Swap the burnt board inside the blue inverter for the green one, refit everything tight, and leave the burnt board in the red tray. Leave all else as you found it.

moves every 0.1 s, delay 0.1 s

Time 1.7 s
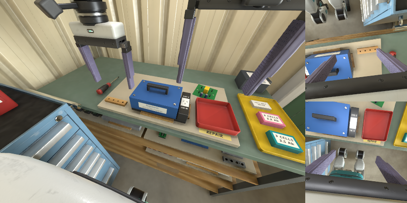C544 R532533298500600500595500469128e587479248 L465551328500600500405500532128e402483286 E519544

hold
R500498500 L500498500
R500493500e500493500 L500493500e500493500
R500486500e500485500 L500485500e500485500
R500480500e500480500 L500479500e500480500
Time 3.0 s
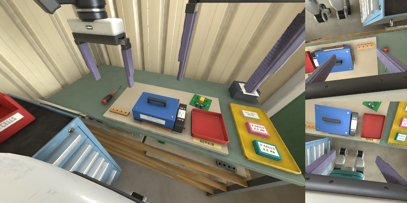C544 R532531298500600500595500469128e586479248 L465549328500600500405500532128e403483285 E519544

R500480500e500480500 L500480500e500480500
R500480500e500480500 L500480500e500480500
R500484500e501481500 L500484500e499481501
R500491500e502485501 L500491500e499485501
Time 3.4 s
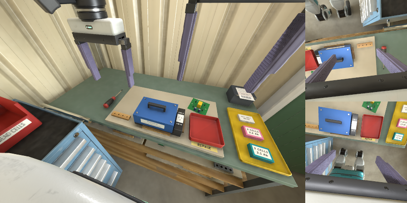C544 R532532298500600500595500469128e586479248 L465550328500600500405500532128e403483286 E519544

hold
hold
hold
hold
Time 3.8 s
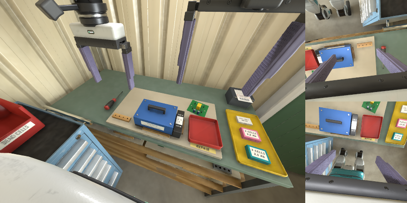C544 R532533298500600500595500469128e587479248 L465551328500600500405500532128e402483286 E519544

hold
R500499500 L500499500
L499499500500499500500
L497498501501496499500
L494496503501493499500
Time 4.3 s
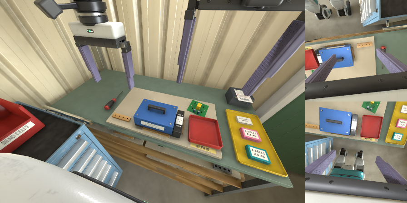C544 R532533298500600500595500469128e587479248 L465551328500600500405500530128e402483286 E519544

L491495504502490498500
L489494505502487497500
L487493506502484496500
L485492507503481496500
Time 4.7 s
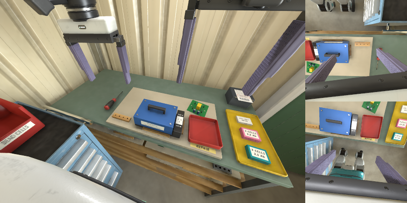C544 R532533298500600500595500469128e587479248 L460549330504600503401503514128e398484283 E519544

L483491507503479495500
L481490506502477494500
L480490506501474492500e482507483
L479491506501472491500e481509481
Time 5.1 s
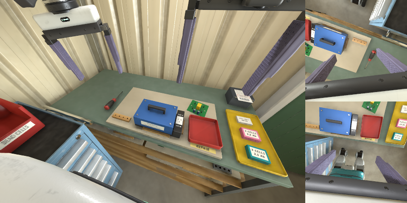C544 R532533298500600500595500469128e587479248 L453544333511599510403513480128e391486277 E519544

L479492506501471490500e479513482
L480493505500470488500e479517483
L481495505498468486500
L483496505496468485500
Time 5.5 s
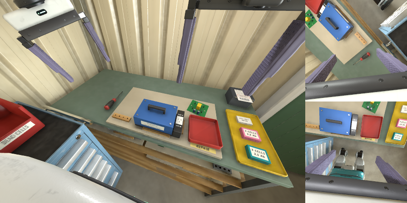C544 R532533298500600500595500469128e587479248 L444541335522596517426528439128e382492269 E519544

L486497504495468484500
L489499504493468482500
L493501504492469481500
L498501505490470481500e486531496
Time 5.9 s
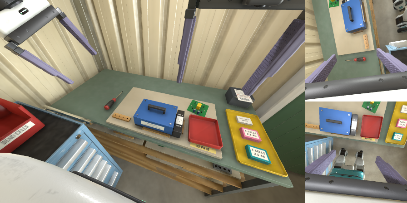C544 R532533298500600500595500469128e587479248 L438540337538589524473535410128e373504263 E519544

L503501504488472480500e490532503
L508502504486473479500e492533505
L514502504484475479500e495534510
L519501504483478480500e498531513
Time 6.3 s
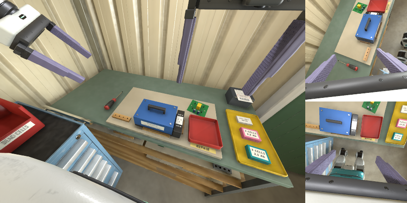C544 R532533298500600500595500469128e587479248 L440541339554580527523517404128e368519263 E519544

L522502503482481482500e501528518
L525504501480484485500
L527506499480488489500e508523526
Re500500500 L526509498481491493500e511518527
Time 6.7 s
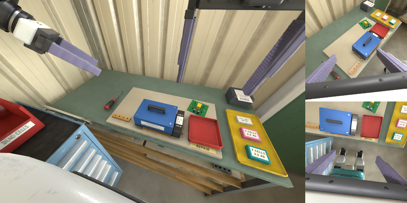C544 R532533298500600500595500469128e587479248 L450542340566572522549481415128e368532271 E519544

L526510496482494497500e512512528
L525511493482496500500e514508528
L523514492484497504500e515503527
L521513492486498507500e516498526
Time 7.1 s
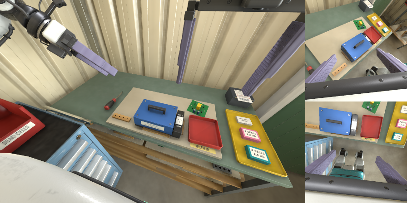C544 R532533298500600500595500469128e587479248 L462547338567574508555457428128e374538283 E519544

Re500500500 L519511492487498509500e518493525
Re500501500 L516511492489497511500e518489522
Re500502500 L513509492491497512500e518486520
L510507493493496513500e518483518
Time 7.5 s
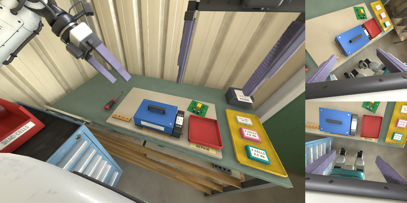C544 R532533298500600500595500469128e587479248 L469552334555583495564454439128e382535294 E519544

L506506495495495514500e518480516
L503504497496495514500e516481513
L501503498497494514500e516479511
L499502499499494514500e515478508
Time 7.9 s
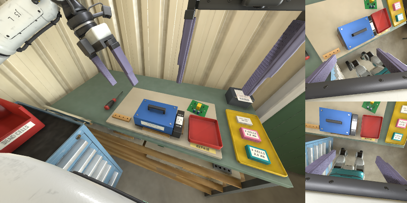C544 R532533298500600500595500469128e587479248 L472555332537593492578464448128e389527301 E519544

L496499500500493514500e514479506
L495498501501493513500e512480504
L494498501502493511500e510481502
L493497501502494510500e509483501
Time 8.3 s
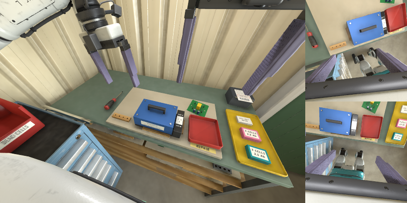C544 R532533298500600500595500469128e587479248 L470554332516599495589484458128e397516304 E519544

L493496502502494509500e508485500
L494496502502494508500e508486500
L495497502501495507500e506488499
L495497502501497505500e505491499
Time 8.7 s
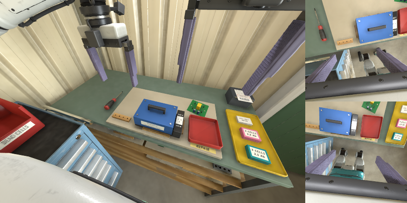C544 R532533298500600500595500469128e587479248 L467553333505600499594495465128e399511304 E519544

L496498501501498503500e502495499
L498499500501498502500
hold
L500500500
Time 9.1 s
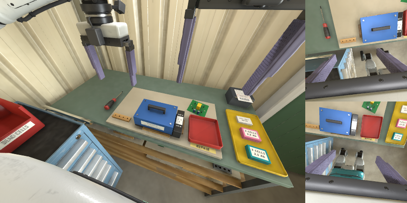C544 R532533298500600500595500469128e587479248 L466552333500600500595500469128e401508304 E519544

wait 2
E495500
E479502
E461504
E455505
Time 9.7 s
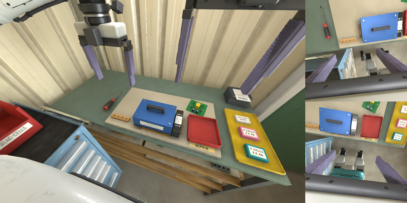C544 R529533300500600500596500473128e586479252 L461552332500600500596500473128e397508299 E516544

E467504
hold
hold
hold
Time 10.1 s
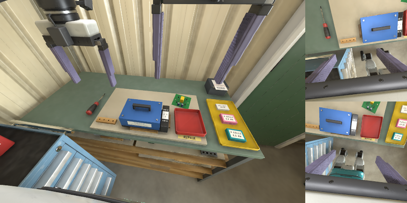C545 R519532303500600500599500486128e582479264 L448551326500600500599500486128e389507285 E508545

hold
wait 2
B501500502
B504500511
B510500527
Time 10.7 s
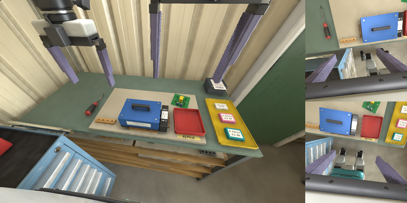C545 R519532303500600500599500487128e582479264 L447551325500600500599500487128e389507285 E508545

R499500501 B517501544
R498501502 L498501501 B522501556
B524501562
R499500500 B523501561
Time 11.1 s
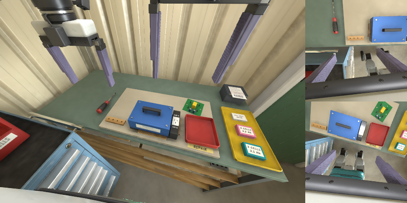C545 R519532303500600500599500487128e583479261 L447551325500600500599500487128e390507286 E508545

B520501554
B516501541
B509501524
L501499500
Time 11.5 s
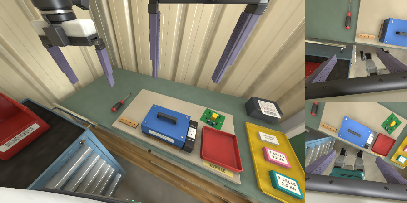C545 R518532303500600500599500487128e582479263 L447552325500600500599500487128e389507284 E508545

R502499498 L502499499
hold
hold
hold
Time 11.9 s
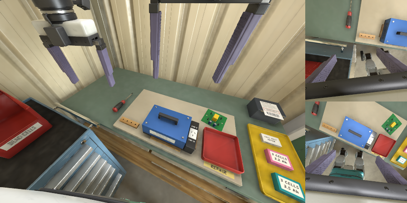C545 R519532303500600500599500487128e582479265 L447551325500600500599500487128e388507285 E508545

hold
hold
hold
hold
R501499503500517504493 L499518515500503500481
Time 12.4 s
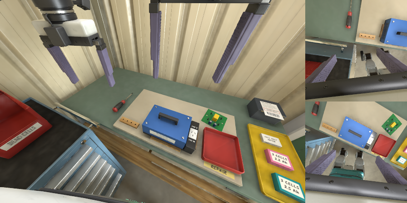C545 R519532303500600500599500487128e582479265 L447551325500600500599500487128e389507285 E508545

R502499506500535507485 L499536531500507500463
R503499509498541508500e511496488 L499543537500509500500
R503498508497541509478e510495487 L498542536501508500460
R502497507497540509500e511496488 L498541534501508500479
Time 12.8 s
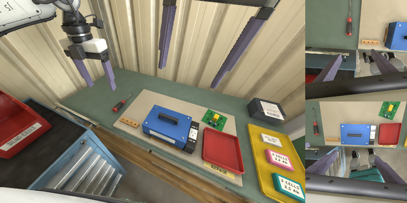C545 R520532306490599501580509441109e585478261 L447566338500600499597500477083e391512289 E508545

R503498507495540509493e510497490 L499540533501508500480
R503499508493540509500e509498490 L499539531501507500500
R503498508492539509493e508498490 L499538528501506500500
R502497507492539509500 L499538525501506500500
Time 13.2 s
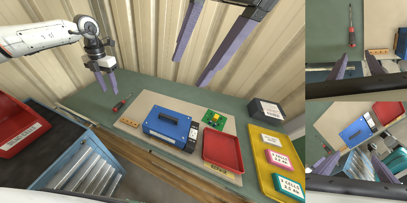C545 R521531309477597502529509405092e589476257 L446584352500600499594500466055e396519295 E508545

R502497507491539509492 L499538522501505500500
R503498507489538510500 L499537518501504499500
R503498507487538510493 L499532514501503499500
R503498507486538510500 L500519507
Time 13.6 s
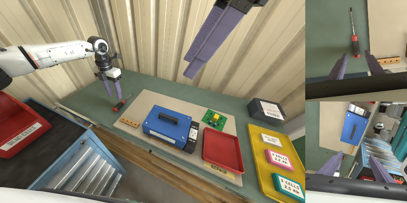C545 R522530313464593504463490407077e594476252 L445602361500600499591499459055e402528301 E508545

R503498508486537510493e512506498
R503497507484537510500e514509500
R503498507483536511492e513509500
R503498508482536511500e512508499 L500500501
